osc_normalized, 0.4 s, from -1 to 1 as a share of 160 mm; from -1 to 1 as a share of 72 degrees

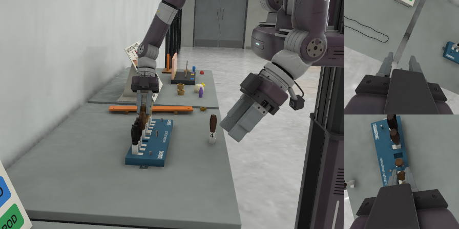R 512 -14 111, 0 47 -88, 100 0 -1, 21. L 250 483 231, 60 15 -78, 26 -97 1, 46. Base. Camera 327 1191 474, 7 -95 -29, -100 -8 3

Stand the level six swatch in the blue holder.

[0.005, -0.001, -0.009, 0.000, 0.000, 0.000, 0.74, 0.006, 0.000, -0.002, 0.000, 0.000, 0.000, 0.01, 0.000, 0.000, 0.000]
